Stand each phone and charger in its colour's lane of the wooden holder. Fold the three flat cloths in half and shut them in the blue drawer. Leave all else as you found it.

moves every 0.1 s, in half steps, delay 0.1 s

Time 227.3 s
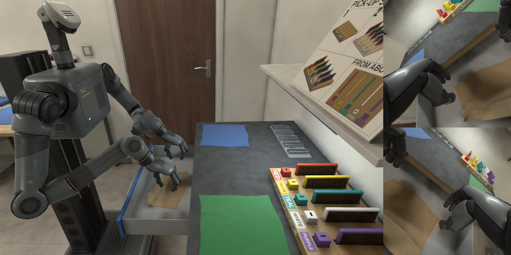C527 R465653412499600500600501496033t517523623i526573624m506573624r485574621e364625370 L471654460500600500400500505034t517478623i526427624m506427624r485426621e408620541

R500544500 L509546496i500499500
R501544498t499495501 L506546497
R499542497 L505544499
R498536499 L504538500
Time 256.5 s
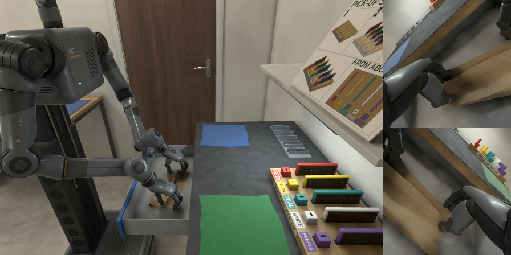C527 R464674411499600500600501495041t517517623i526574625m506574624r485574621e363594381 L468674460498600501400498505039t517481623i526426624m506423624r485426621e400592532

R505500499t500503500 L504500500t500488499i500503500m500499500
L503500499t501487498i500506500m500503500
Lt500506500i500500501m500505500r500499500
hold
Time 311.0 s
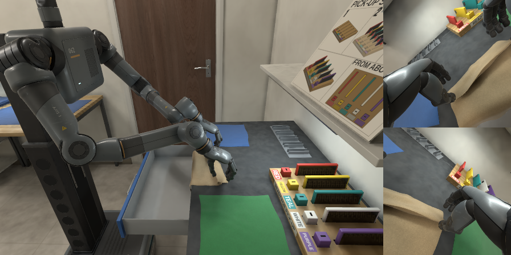C527 R518639411500600500600500495035t517521624i526572625m506572625r485572621e409587380 L511638461500600500400500505035t517479624i526428625m506427625r485428621e425581527

hold
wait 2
R500498500e504504493 Le504502505
Re503510490 L500498500e505508507
R500498500e504518493 Le505516507
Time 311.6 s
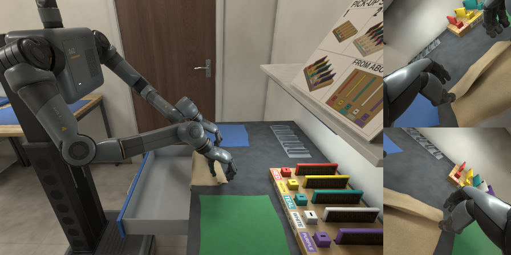C527 R518639411500600500600500495035t517521624i526572625m506572625r485572621e410588379 L511638460500600500400500505035t517479624i526428625m506427625r485428621e425582528

Re502524497 Le503522506
Re503528495 Le503526506
Re504532493 Le505530507
Re506534494 Le506532506
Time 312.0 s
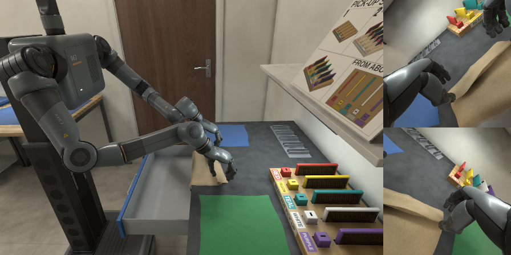C527 R518639411501600500600499495035t517521624i526572625m506572625r485572621e410594378 L511638460500600500400500505035t517479624i526428625m506427625r485428621e426587529

Re506536494 L500498500e506534506
Re507536495 L498498499e508534507
Re507536495 Le509534505
Re509536496 Le509534505
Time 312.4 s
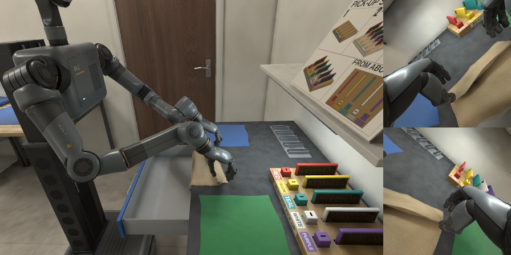C527 R518639411500600500600500495035t517521624i526572625m506572625r485572621e411600377 L511638460500600500400500505035t517479624i526428625m506427625r485428621e427593530

R500498500e509532496 Le508532502
Re508530498 Le508528502
Re508526498 L500500500e506524501
Re507522500 Le506520501
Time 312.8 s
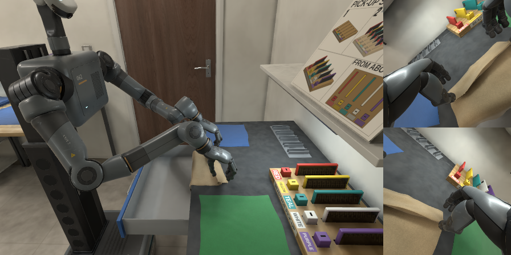C527 R518639411500600500600500495035t517521624i526572625m506572625r485572621e413608376 L511638460500600500400500505035t517479624i526428625m506427625r485428621e429601531

R500502500e505516499 Le504516500
Re503510499
hold
hold
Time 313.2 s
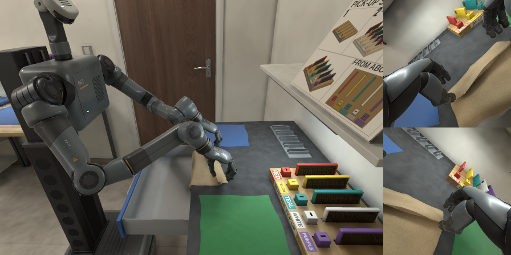C527 R518639411500600500600500495035t517521624i526572625m506572625r485572621e413611376 L511638460500600500400500505035t517479624i526428625m506427625r485428621e430603531

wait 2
R498502499501496503500 L501504491501504503500
R498502499500492504500 L501504482501510503500
R499502497500490504500 L504502477501512503500
R497502498500490504500 L503502474500512504500
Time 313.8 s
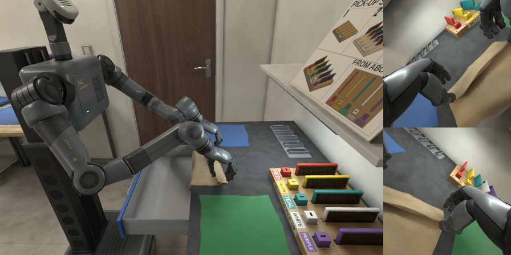C527 R518639411498600500600502499035t517521624i526572625m506572625r485572621e414610375 L511638458499600501400499509035t517479624i526428625m506427625r485428621e431603530

R497502498500490504500 L503502474501512505500
R497502498500488504500 L503504474501512505500
R499502497500488504500 L503502474500510504500
R499502497500490504500 L502504476500510504500
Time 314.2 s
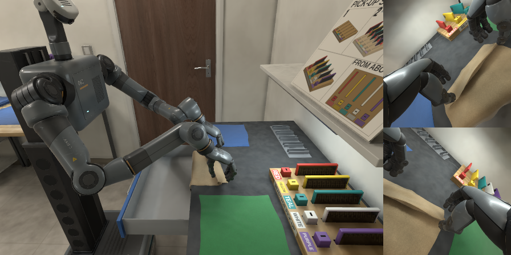C527 R517639410495600499600505507035t517521624i526572625m506572625r485572621e415609374 L512639453495600502402495518035t517479624i526428625m506427625r485428621e434601526

R497502498500490504500 L505502475500512504500
R496502500500490504500 L504502477502512504500
R498502499500488504500 L503506474502512504500
R498506499500488504500 L502510476500510504500
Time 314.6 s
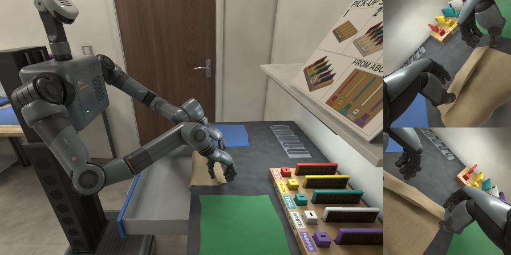C527 R516640410492600499599508515035t517521624i526572625m506572625r485572621e416608373 L513640447492600503404491526035t517479624i526428625m506427625r485428621e437599522

R499514497501492503500 L502520485500508504500
R498520499499494502500 L501526491
R497520501 L500524496
R498518499 L500520500
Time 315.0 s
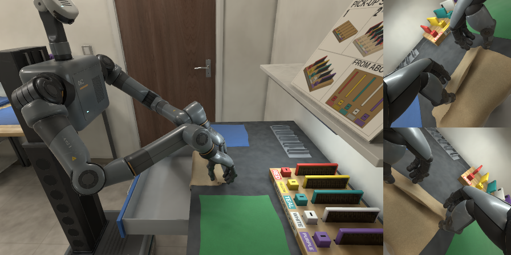C527 R516643410490599498597510521035t517521624i526572625m506572625r485572621e415608372 L513644444490599504405489531035t517479624i526428625m506427625r485428621e437600520

hold
L500504500
hold
hold
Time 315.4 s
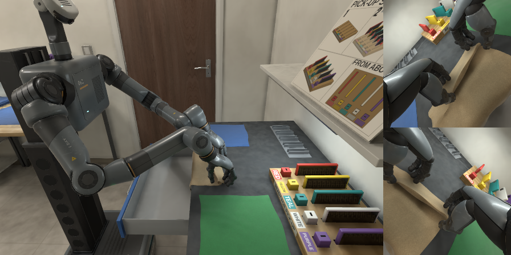C527 R516645409490599498597511521035t517521624i526572625m506572625r485572621e415608372 L513646444490599503405489530035t517479624i526428624m506428625r485428621e437600519

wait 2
R500502500
R500504500
R499504502 L500504500
R499504502
R500504500
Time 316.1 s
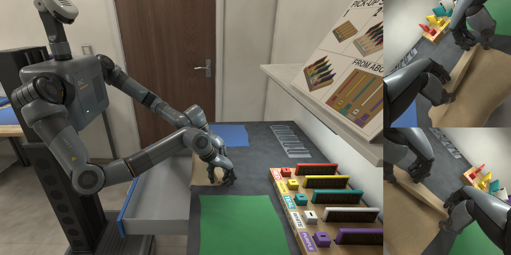C527 R516645410490599498597510521035t517521624i526572625m506572625r485572621e415608373 L513646444490599503405490530034t517479624i526428624m506428625r485428621e437600519

Li500499501
R500504500 Lt500499500
Lt500499500
Lt500499499
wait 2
Ri500501500 Lt500501500
R503504499 L502504501501500503500i500498500
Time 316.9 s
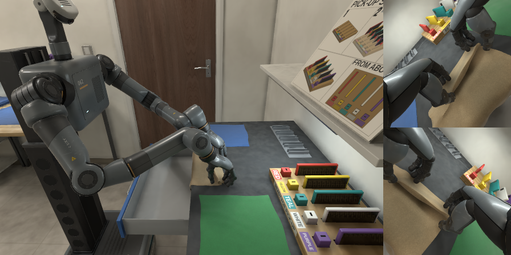C527 R516646410490599498597510521034t517521624i526572625m506572625r485572621e415608373 L513646444490599503405490530033t517478623i526429625m506428625r485428621e437600519

R508504498 L504504500501500505500
R515504497 L506502501502500508500
R518504497 L507502500504500509500i500498500
R518504497 L510504499504500509500
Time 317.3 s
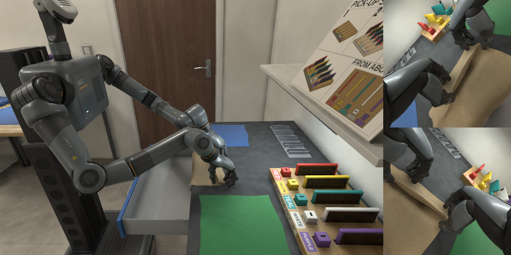C527 R518646409490599498597510521034t517521624i526571624m506572625r485572621e417607373 L514646444486599505406485530034t517479623i526429625m506428625r485428621e439599518

R518506497i500503500m500501500 L510504499502500508500
R518506497 L516504500501500505500i500497500m500499500
R518504497i500504501 L521504500i500496500
R518504497 L525506501
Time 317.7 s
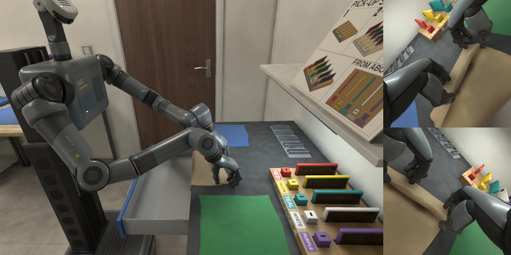C527 R522646409490599498597510521034t517521624i526571624m506571624r485572621e420606374 L516646444482598506407481530033t517479623i526429624m506429624r485428621e441596515

R518506497501500503500i500504501 L525506501m500498500
R518506497i500505501m500501500 L524506502i500496501
R518506497 L525506501
R518506497 L525508501i500495502m500498501
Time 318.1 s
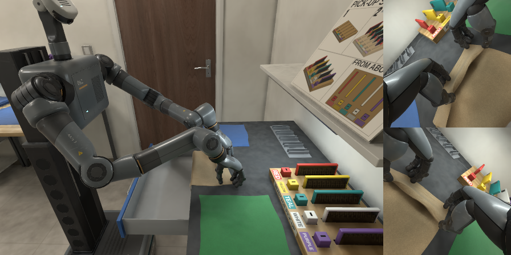C527 R525646408489599498597511521034t517521624i526571625m506572625r485572621e423604376 L521646444482598506407481530034t517479623i526429624m506428624r485428621e443594512

R518506497 L525508501
R519506495i501506501 L527508502
R521506496 L528508504i501493501
R519508495 L526510503i501492501
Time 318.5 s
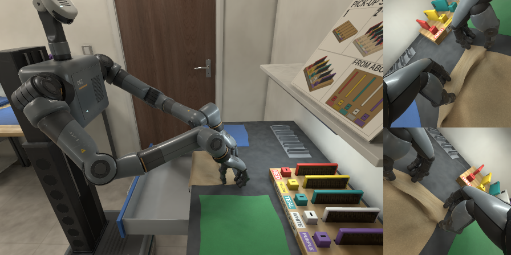C527 R528646408489599498597511521035t517521624i526572625m506573625r485572621e425602377 L526646444482598506407481530033t517479623i526430625m506428624r485428621e445591509

R518508497 L527510502
R518506497m500499500 L527508502i501492501
R521508496 L529508503i501491501
R521508496 L526510503
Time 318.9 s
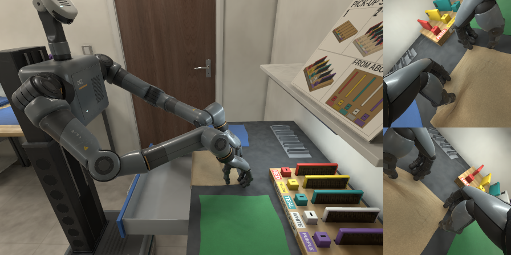C527 R532646407489599498597511521035t517521624i526572625m506572625r485572621e428600378 L531646444482598506407481531034t517479623i526429625m506428625r485428621e447588505

R518506497 L526510503
R518506497i500505500 L526508503
R519508495 L527508502
R519508495 L526510503
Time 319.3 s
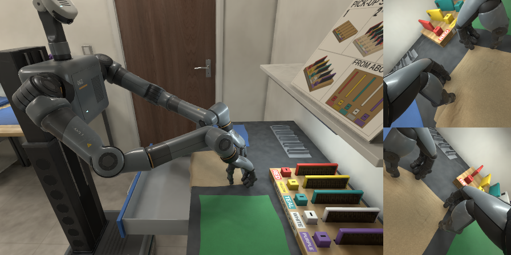C527 R535646407489599498597511522035t517521624i526573624m506572625r485572621e431598380 L536646444482598506407481531035t517479623i526428625m506427625r485428621e448584500

R516506496i500504500 L523510504
R514506496 L519510504
Ri500502501
hold
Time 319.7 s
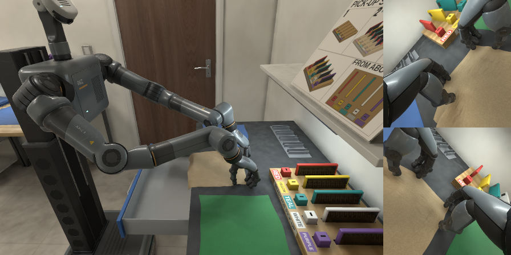C527 R537646407489599498597511521035t517521624i526574624m506572625r485572621e433597381 L539646444482598506407481531035t517479623i526428625m506427625r485428621e449581495

Ri500502501 Lm500500501
Ri500501500
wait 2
Lm500499500
Ri500501501 L501502503
L498490503
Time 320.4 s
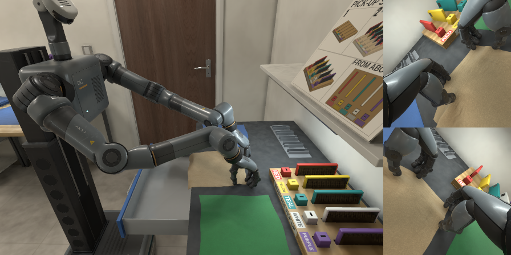C527 R538646407489599498597511521035t517521624i526573625m506572625r485572621e433597381 L539646444482598506407481531036t517479623i526426625m506427625r485428621e449581496

Ri500500501 L497478505502498501500
R499504497 L494468506500494500500i500502499m500501499
Ri500502500 L491474511500490500500i499506499
R499502497i500502500 L488488516500488500500
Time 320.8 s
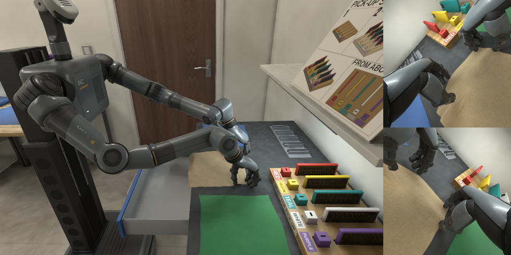C527 R538646407489599498597511521034t517521624i526572625m506572625r485572621e433597381 L537641446482598505405481527036t517479623i526424625m506428624r485428621e449583501

L489498519500486500500
R501500498 L489500519500486500500i500502500
L489500519500486500500
R500498500 L488500521501486498500
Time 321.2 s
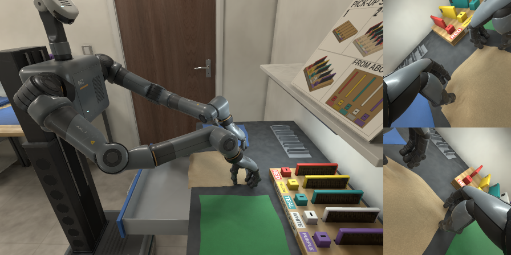C527 R538646406489599498597511521035t517521624i526573625m506572625r485572621e433597381 L535640450482598503403482517034t517479623i526428625m506428624r485428621e448587507

L488500521501484498500
R500498500 L488500521500484500500
R500498500i500499500 L490500522500486500500
R500496500 L489500519500486500500
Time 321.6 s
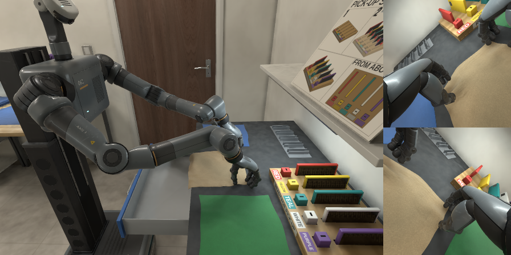C527 R538645406489599498597511521035t517521624i526573625m506572625r485572621e433597381 L533640455483598502402483505034t517479623i526428625m506428624r485428621e446590511

L489500519500486500500
R500496500 L488500521501486498500
L489504519501486498500
L489514519500486500500
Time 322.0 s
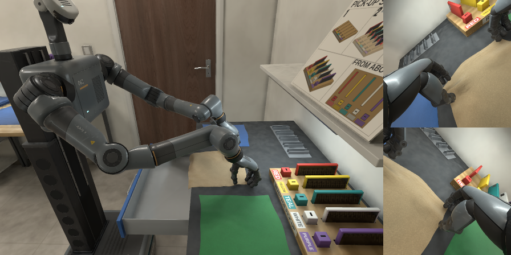C527 R538645406489599498597511521035t517521624i526572625m506572625r485572621e433596381 L530640459484599500401484495034t517479623i526428625m506428624r485428621e443593515

R500498500 L493520512500490500500
L496526507
R500498500 L499522502
L500518500
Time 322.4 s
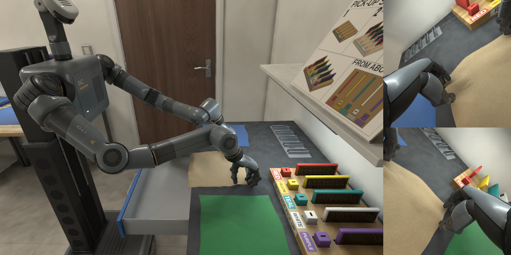C527 R538644406489599498597511521035t517521624i526572625m506572625r485572621e433596381 L529645461484599499402484490034t517479623i526428625m506428624r485428621e442595515

L498512499
L498506499
hold
R500500500
hold
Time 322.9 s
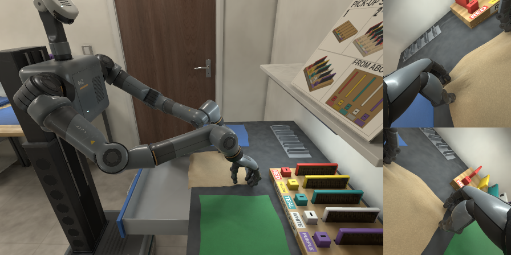C527 R538644406489599498597511521035t517521624i526572625m506572625r485572621e433596381 L529646460484599499402484490034t517479623i526428624m506428624r485428621e442595515

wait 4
Li500499500
hold
hold
hold
L503504499
L512504500
L517504498i500499501
L521504500
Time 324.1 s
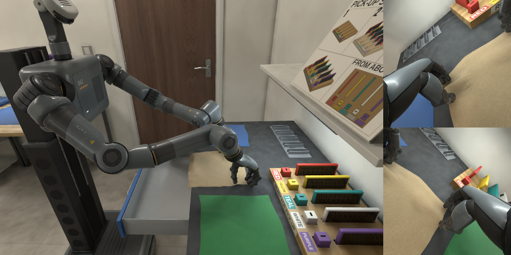C527 R538644406489599498597511521035t517521624i526572625m506572625r485572621e433596381 L531646460484599499402484490033t517479623i526430624m506428624r485428621e443594513

L521504500i500496501
L521504500498500499500
L521504500i501493501
L521506503i501493501
